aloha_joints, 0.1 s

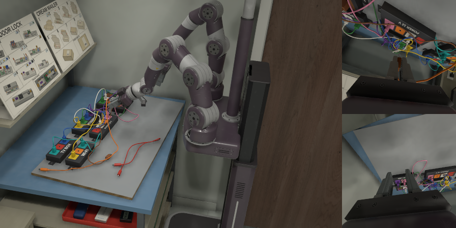R joints 17 -4 10 138 8 22 -20, 335 -260 208, 25 -2 -97, 8 100 0, 36. L joints -35 18 33 103 49 -33 -10, 521 -17 169, 80 -5 -60, -9 98 -20, 11. Torso joints 746. Base. Camera -17 1504 1074, 13 -85 -51, -98 -19 6
[-0.604, 0.314, 0.577, 1.806, 0.853, -0.581, -0.168, 0.12, 0.294, -0.071, 0.174, 2.408, 0.144, 0.382, -0.341, 0.38, 0.746, 0.000, 0.000, 0.000]

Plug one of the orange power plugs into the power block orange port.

[-0.648, 0.383, 0.605, 1.781, 0.804, -0.659, -0.231, 0.00, 0.295, -0.071, 0.174, 2.408, 0.145, 0.382, -0.343, 0.38, 0.746, 0.000, 0.000, 0.000]
